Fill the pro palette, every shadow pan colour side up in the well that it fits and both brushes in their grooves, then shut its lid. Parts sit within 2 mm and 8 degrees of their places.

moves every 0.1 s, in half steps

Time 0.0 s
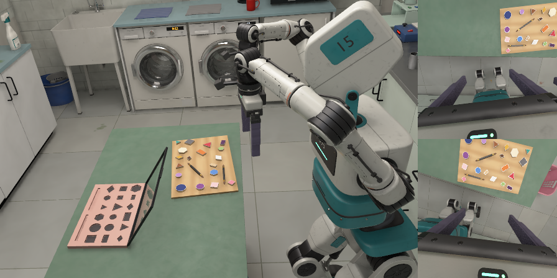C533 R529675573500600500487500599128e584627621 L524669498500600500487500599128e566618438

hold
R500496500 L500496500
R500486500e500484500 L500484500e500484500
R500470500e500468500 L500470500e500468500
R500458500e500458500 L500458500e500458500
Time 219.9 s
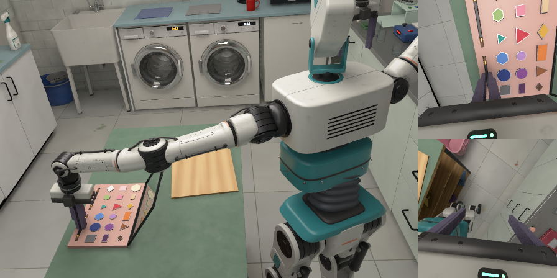C533 R631644605500600500593500538128e692597565 L377736484493600500600507495007e455657473

hold
L500500500
hold
hold
L500500500500500500513
hold
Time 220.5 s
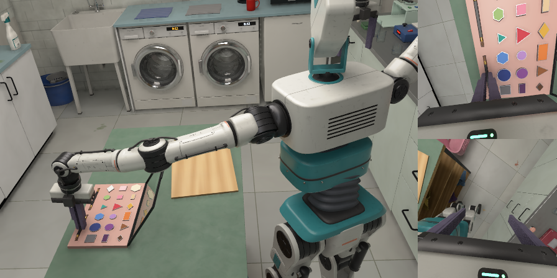C533 R631644605500600500593500538128e692597565 L376736484492600499600507495007e455657472

hold
hold
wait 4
L502490502
L506478502
L522462503502500500500
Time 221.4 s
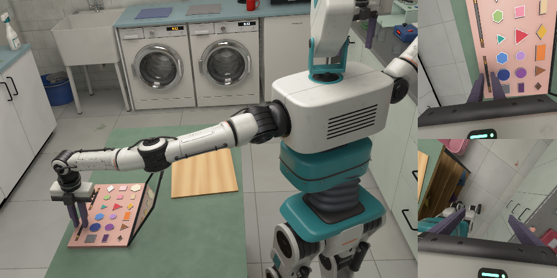C533 R631644605500600500593500538128e692597565 L377734485492600499600508495020e455655471

L544454508e519424437
L565444513502500500500e533410430
L581442516504500498500
L589442518506500496500
L589442518
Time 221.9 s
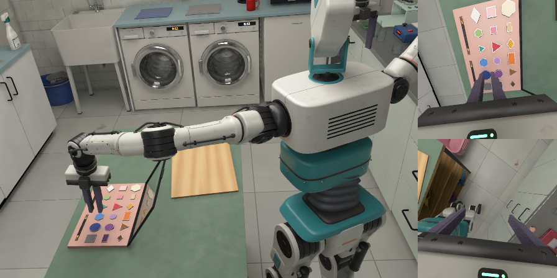C533 R631644605500600500593500538128e691597565 L395719488492600502600508495020e464633454

L589440518504500496500
L587440518504500496500
L585438518504500496500
L585438518
L587440518502500494500
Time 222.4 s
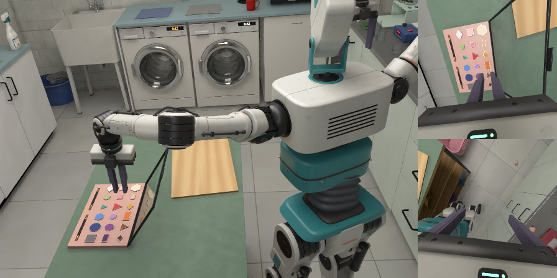C533 R631644605500600500593500538128e691597565 L418703492494600504600506495020e478618443

L589442518500500494500
L591448518498500494500e547464484
L595454518498500494500e545470484
L599464516498500494500e537500472
L599476514498500494500e524530463
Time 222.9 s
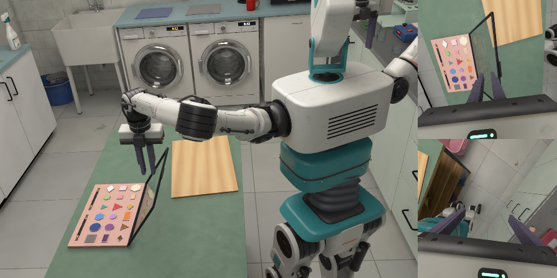C533 R631644605500600500593500538128e691597565 L444690497498600502600502496020e491611437

L585492510498500496500e515536469
L566504507498500496500e507534476
L544506504e501524486
L524506503
L510504500
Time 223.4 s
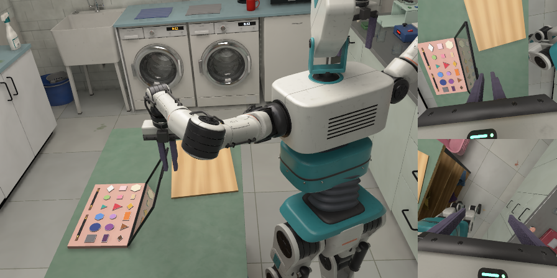C533 R631644605500600500593500538128e691597565 L460690498500600500600500496020e493617431

hold
hold
hold
L500512502
L500526502
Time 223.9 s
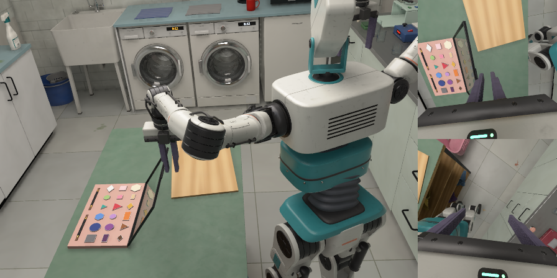C533 R631644605500600500593500538128e692597565 L460692498500600501600500496020e493618431

L496534500
L488532501
L482514501
L478496501
L476486501
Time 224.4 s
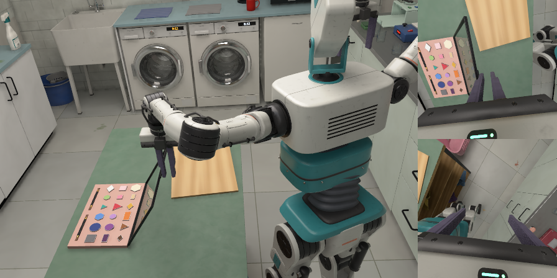C533 R631644605500600500593500538128e692597565 L456696499500600500600500496020e491619432

L472484501
L470484501
L468484501
L464486502
L462486502
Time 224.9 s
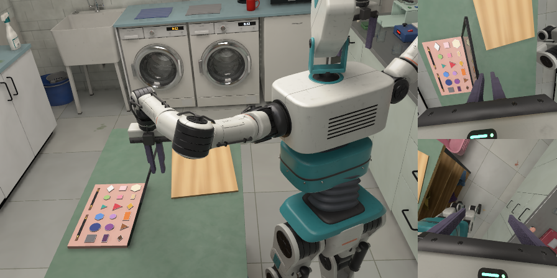C533 R632644605500600500593500538128e692597565 L448691499500600501600500496020e487619434

L460488502
L456488502
L452490502
L450490502
L446494502
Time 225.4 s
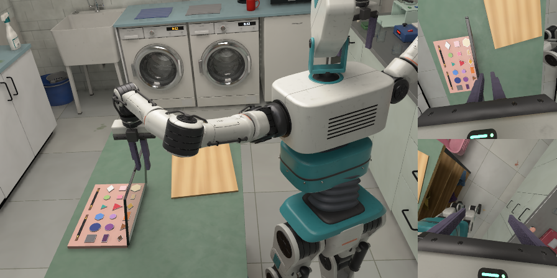C533 R631644605500600500593500538128e692597565 L435688500501600501600499496020e481620439

L440496503
L436500503
L430504503
L424510503
L420516504
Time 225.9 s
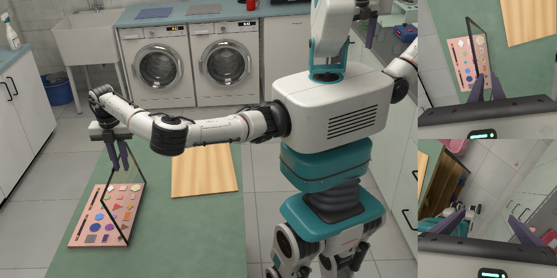C533 R631644605500600500593500538128e692597565 L417689500501600501600499496020e471625447

L414528504498500504500
L410540504498500508500
L412552504501500512500
L416562504501500514500
L424572503501502518500
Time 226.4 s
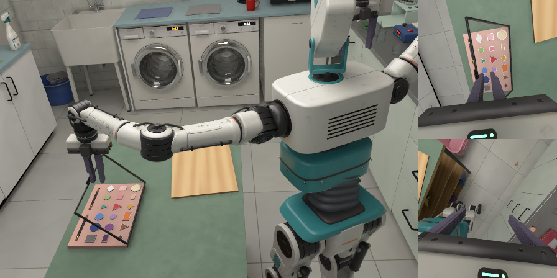C533 R631644605500600500593500538128e692597565 L394702501494600500600506496020e461637458

L430578503501502520500
L440584503501500518500
L450588504501500516500
L464584504501500512500
L476572503500500510500
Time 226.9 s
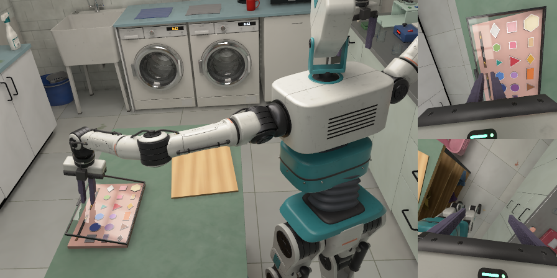C533 R631644605500600500593500538128e692597565 L381725502481598501598519495020e457645464

L486556503
L492542500
L496528500
L496514500
hold
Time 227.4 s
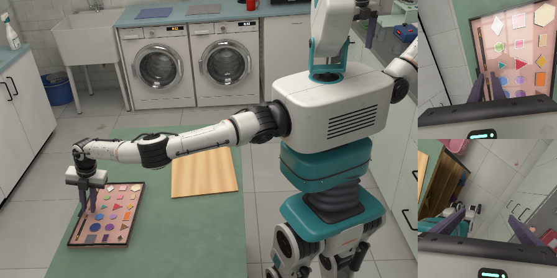C533 R632644605500600500593500538128e692597565 L379733502479598501598521495020e456649466

hold
hold
L500490502500500500540
L500474502500500500540
L502452500500500500540
L508434500500500500538
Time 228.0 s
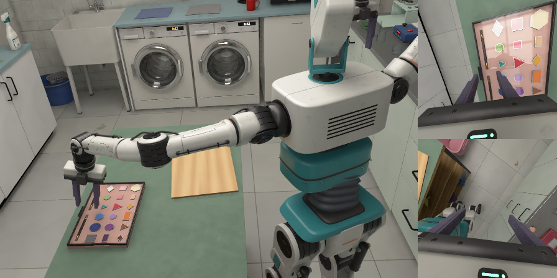C533 R631644605500600500593500538128e691597565 L379726502479598501598521495060e457647465

L524422497
L542422498
L554432496
L556448495
L544466498
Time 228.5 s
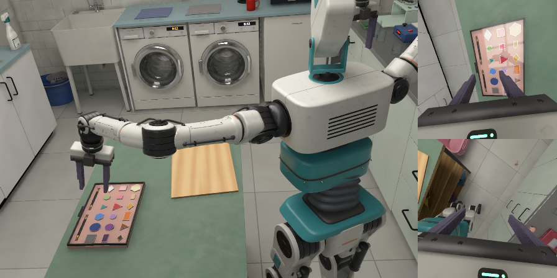C533 R631644605500600500593500538128e691597565 L391708501479598501598521495070e463633455

L528480499
L514490499
hold
hold
hold
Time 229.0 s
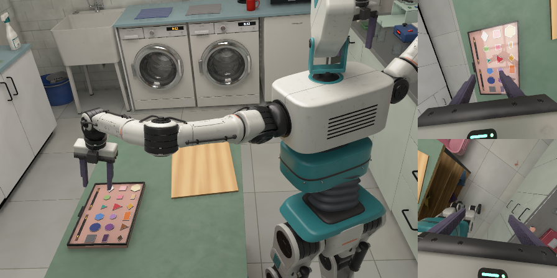C533 R631644605500600500593500538128e691597565 L394706501479598501598521495070e465630453

hold
hold
hold
hold
hold
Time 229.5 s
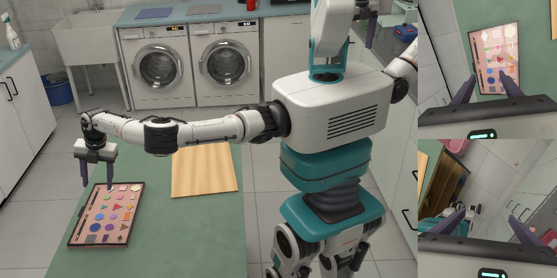C533 R631644605500600500593500538128e692597565 L394706501480598501598520495070e465630453

done
